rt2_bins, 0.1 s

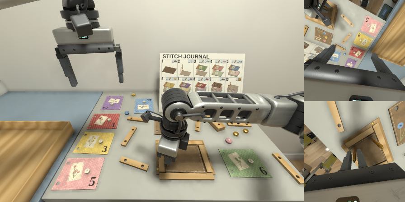R 352 -108 64, 0 0 -100, 87 -50 0, 18. L 465 74 296, 0 0 -100, 0 100 0, 110. Base. Head -10 36. Camera 127 -15 452, 80 -14 -58, -17 -99 0

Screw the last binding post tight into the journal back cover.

0 128 128 127 128 128 170 214 128 128 128 128 128 128 0 128 128 128 128 128
